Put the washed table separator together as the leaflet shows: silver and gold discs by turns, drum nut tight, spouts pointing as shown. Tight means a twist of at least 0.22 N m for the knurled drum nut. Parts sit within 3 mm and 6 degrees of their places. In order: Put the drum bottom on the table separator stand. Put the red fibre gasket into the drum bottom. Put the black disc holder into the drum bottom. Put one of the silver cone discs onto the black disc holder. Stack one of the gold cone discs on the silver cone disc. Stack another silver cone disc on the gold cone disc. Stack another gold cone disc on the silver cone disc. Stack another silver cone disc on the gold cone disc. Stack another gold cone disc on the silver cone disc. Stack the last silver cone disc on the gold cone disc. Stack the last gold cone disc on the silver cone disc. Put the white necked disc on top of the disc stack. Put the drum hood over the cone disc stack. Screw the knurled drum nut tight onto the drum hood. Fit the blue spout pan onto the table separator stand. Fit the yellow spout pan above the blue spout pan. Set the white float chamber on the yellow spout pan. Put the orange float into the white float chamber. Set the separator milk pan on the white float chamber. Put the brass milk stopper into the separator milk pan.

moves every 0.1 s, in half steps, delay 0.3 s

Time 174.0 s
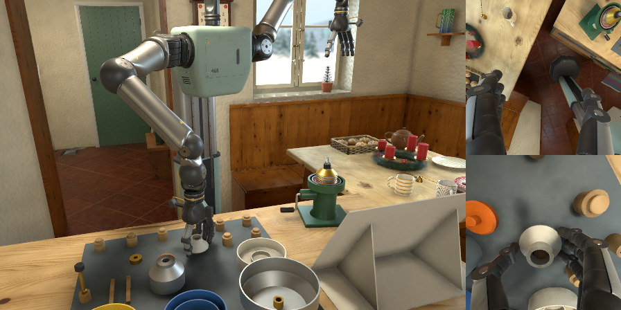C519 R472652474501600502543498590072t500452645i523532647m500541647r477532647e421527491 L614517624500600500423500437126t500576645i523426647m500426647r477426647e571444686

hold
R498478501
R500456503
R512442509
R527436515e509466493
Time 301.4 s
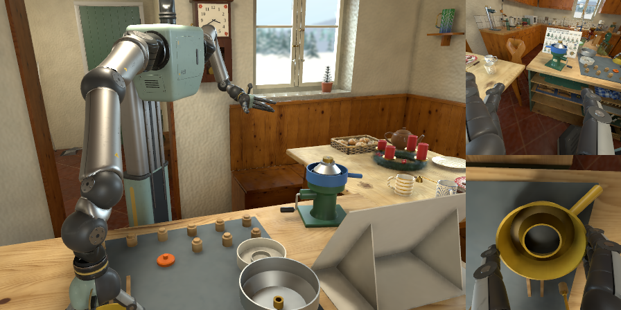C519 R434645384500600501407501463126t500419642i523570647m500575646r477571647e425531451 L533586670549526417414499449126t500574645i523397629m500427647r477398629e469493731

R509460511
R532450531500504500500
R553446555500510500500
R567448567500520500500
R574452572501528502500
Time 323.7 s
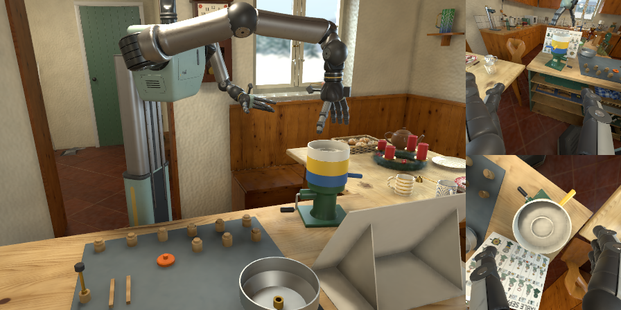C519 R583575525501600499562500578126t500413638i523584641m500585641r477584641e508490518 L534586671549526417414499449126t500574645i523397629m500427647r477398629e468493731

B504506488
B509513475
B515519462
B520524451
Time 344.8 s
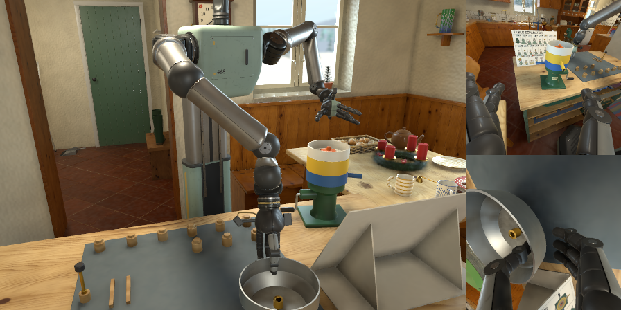C519 R525645435502591459494541591032t500474645i523524647m500524647r477524646e469529484 L611586609490526404401499510126t500574645i523397629m500427647r477398629e595493696

Rt500505500i500495500m500495500r500495500
Rt500505500i500495500m500495500
Rt500505500i500494500m500495500r500495500
Rt500505500i500495500m500495500r500495500
Rt500505500i500494500m500495500r500495500
Rt500505500i500494500m500495500r500495500
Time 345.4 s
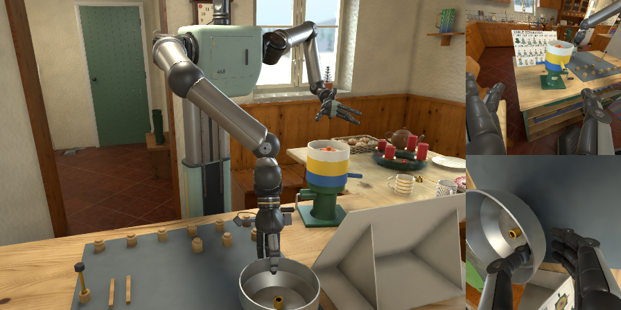C519 R525645435502591459494541591023t500479645i523519647m500519647r477520646e469529484 L611586609490526404401499510126t500574645i523397629m500427647r477398629e595493696

Rt500505500i500494500m500495500r500495500
Rt500505500i500494500m500495500r500495500
Rt500505500i500494500m500495500r500495500
Rt500505500i500494500m500495500r500495500
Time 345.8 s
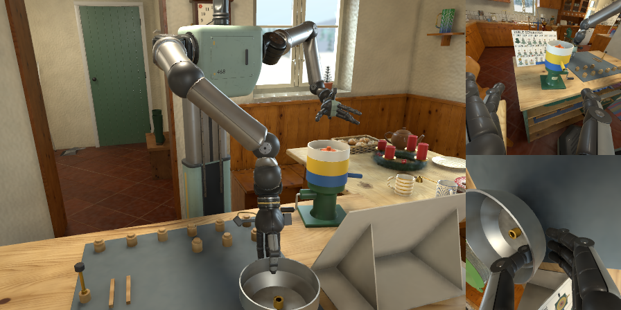C519 R525645435502591459495541591012t500484645i523512647m500514647r477514647e469529484 L611586609490526404401499510126t500574645i523397629m500427647r477398629e595493696

Rt500505500m500497500r500495500
Rt500500499i500499499m500500499r500495500
Rt500509496i500494497m500494497r500497498
Rt500518491i500489495m500489495r500493496
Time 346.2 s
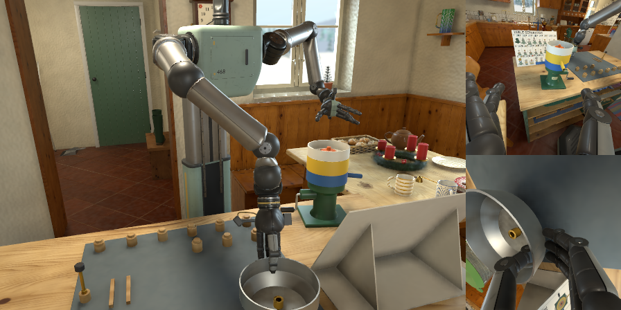C519 R525645435502591459495541591003t500488645i523507648m500509647r477509647e469529484 L611586609490526404401499510126t500574645i523397629m500427647r477398629e595493696

Rt500525486i500485493m500486494r500490494
Rt500523487
R498486501i500485493m500486494r500491496
R498464501
R498436501
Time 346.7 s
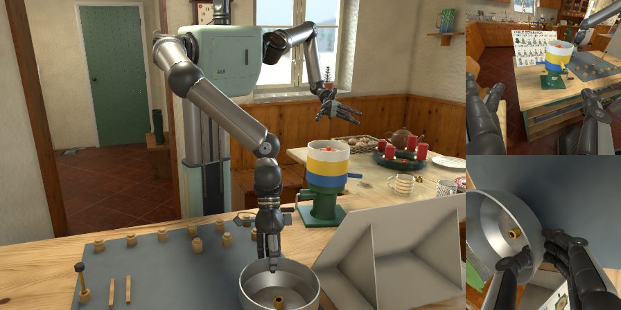C519 R525645435502591459495541591000t500490644i523506647m500508646r477505645e469529484 L611586609490526404401499510126t500574645i523397629m500427647r477398629e595493696

R496408501e482436486
R495386504
R495378506
R495382509
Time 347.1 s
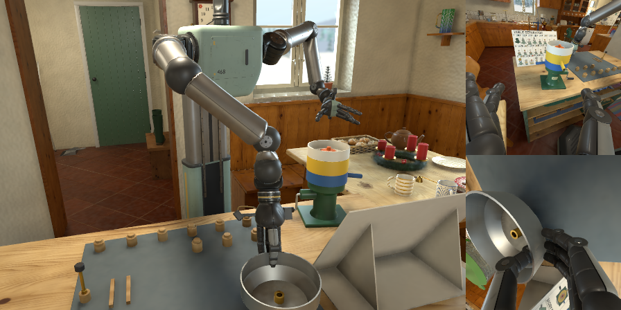C519 R525639435502592460494540592000t500491644i523506647m500508646r477505645e467525482 L611586608490526404401499510126t500574645i523397629m500427647r477398629e595493696

R495386509
R491382512
R491386517e478436504
R486388524497498500500e475434507
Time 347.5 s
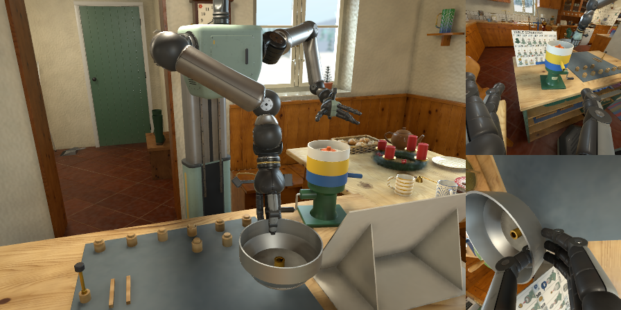C519 R525618436503592460494540591000t500491644i523506647m500508646r477505645e461509480 L611586609490526404401499510126t500574645i523397629m500427647r477398629e595493696

R483388533497492500500e466436509
R476398547497488500500e455444510
R467422566497486500500e453444514
R468444586497484500500e459446516
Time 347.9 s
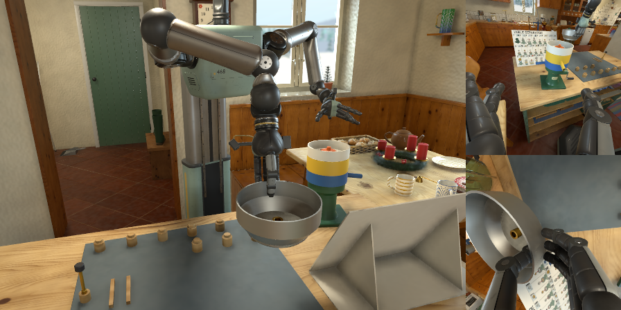C519 R523591440503592460494540591000t500491644i523506647m500508646r477505645e454495480 L611586609490526404401499510126t500574645i523397629m500427647r477398629e595493696

R477468601497482500500e477456516
R498484608497482500500e506454518
R520490608497482500500e535458519
R541490605498480501500e555470516
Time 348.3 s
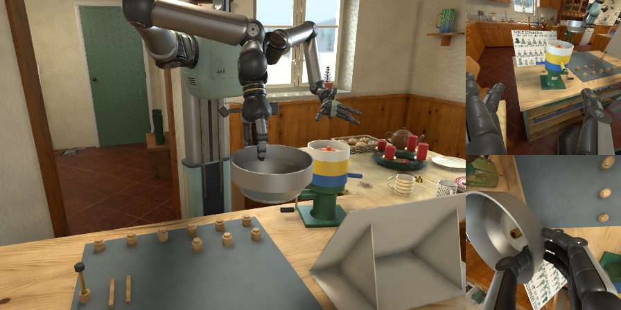C519 R518573453507592460484540590000t500491644i523506647m500508646r477505645e443483483 L611586609490526404401499510126t500574645i523397629m500427647r477398629e595493696

R553492601498480501500e567478514
R559490593497480500500e577476521
R564492592499480498500e585462535
R564492589499480498500e585464541
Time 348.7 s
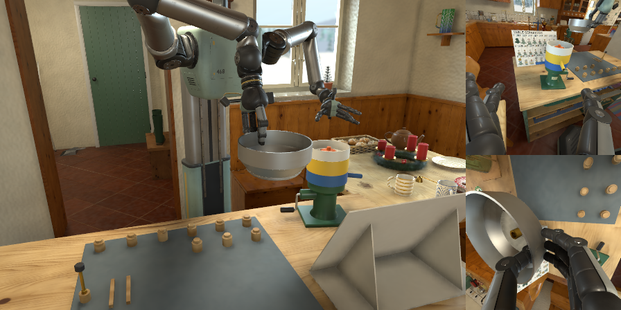C519 R521571477512592462472540587000t500490644i523506647m500508646r477505645e448475486 L611586609490526404401499510126t500574645i523397629m500427647r477398629e595493696

R566492588498480497500r500492497e585478541
R569494589498480497500e583490539
R567494587498480497500e583496542
R563498588499482498500e580500544
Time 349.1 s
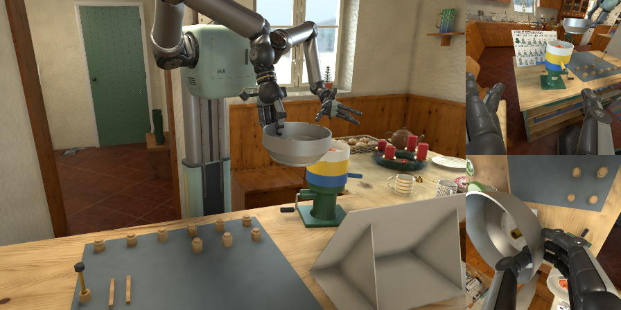C519 R536570496518592464459540582000t500491644i523506647m500508646r477505645e466468493 L611586609490526404401499510126t500574645i523397629m500427647r477398629e595493696

R561500592499482498500e579502550
R557502593498484497500e576506552
R552506594498484497500e574508556
R543508585498486497500e564510554
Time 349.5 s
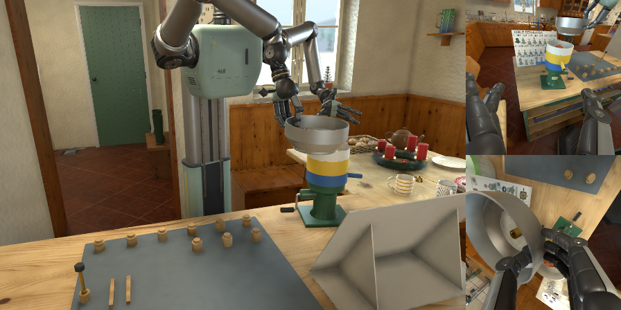C519 R551570516523592467447540575000t500491644i523505647m500508646r477505645e483467502 L611586609490526404401499510126t500574645i523397629m500427647r477398629e595493696

R530508565498490497500e549510543
R516504543e532506531
R506500524e519502521
R500498510498498497500e510500513
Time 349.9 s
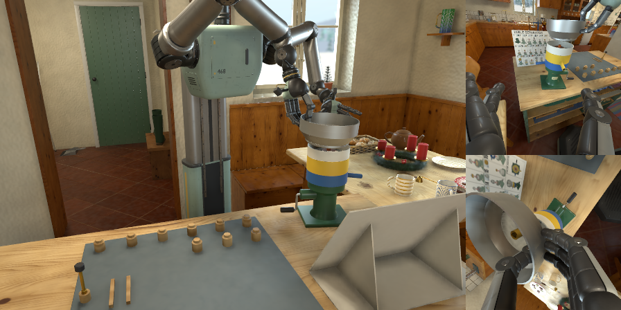C519 R563572535526592470439540568000t500491644i523505647m500508646r477506646e499469513 L611586609490526404401499510126t500574645i523397629m500427647r477398629e595493696

Re505500506
hold
R496496501498500497500
R497496502496500495500
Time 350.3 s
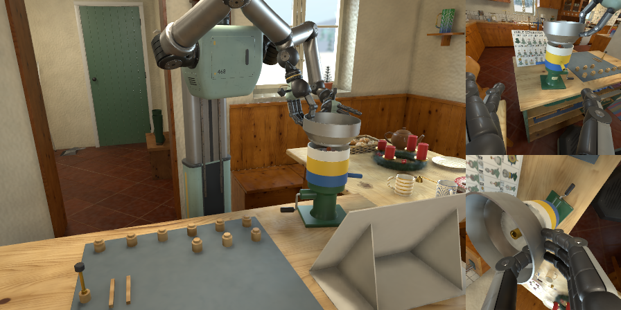C519 R566573542527592471437540567000t500491644i523505647m500508646r477506646e503470517 L611586609490526404401499510126t500574645i523397629m500427647r477398629e595493696

hold
hold
hold
hold
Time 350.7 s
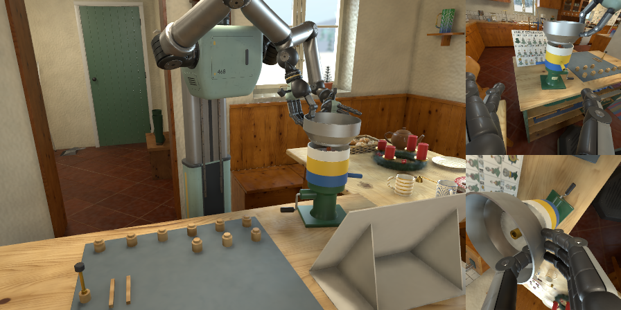C519 R567574542528591470437541566000t500491644i523505647m500508646r477506646e503470517 L611586609490526404401499510126t500574645i523397629m500427647r477398629e595493696

hold
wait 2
R492506499495500494500
R489518496494500492500
R490520497495500494500
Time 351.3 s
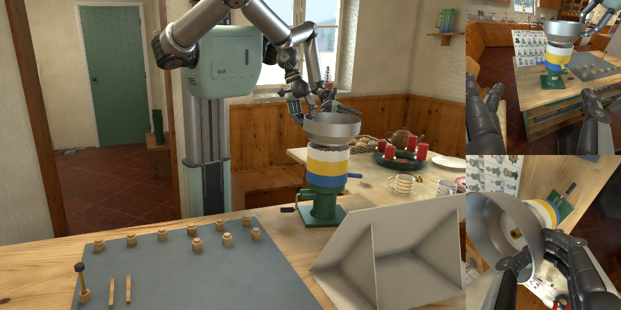C519 R567574542528591470437541566000t500491644i523505647m500508646r477506646e503470517 L611586609490526404401499510126t500574645i523397629m500427647r477398629e595493696

R492518499
R493512501t500523486
R497504502
R497500502498500497500
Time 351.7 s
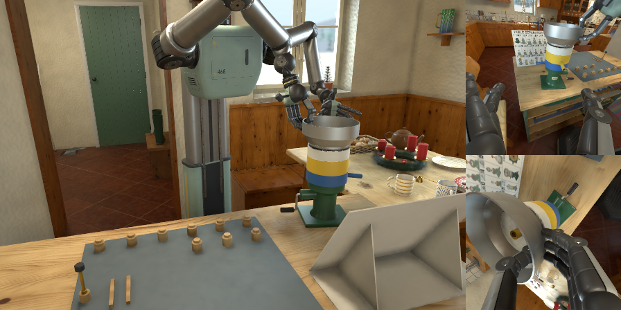C519 R565578541531590469439544566000t500491644i523505647m500508646r477506646e504472517 L611586609490526404401499510126t500574645i523397629m500427647r477398629e595493696

hold
hold
hold
R497498500500500500500t500515492i500495498m500490496r500498500
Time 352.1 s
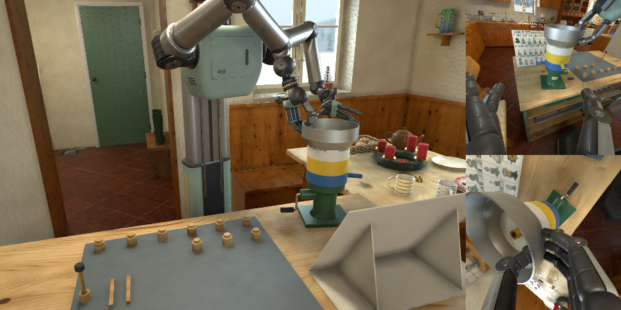C519 R565580541531590468439544566000t500491644i523505647m500508646r477505646e505473517 L611586609490526404401499510126t500574645i523397629m500427647r477398629e595493696

Rt500501501i500513505m500508504r500516506
Rt500469508i500553504m500533507r500556505
Rt500444504i500587488m500559502r500587488
Rt500444501m500549499r500571484
Rt500460495m500535494r500540483
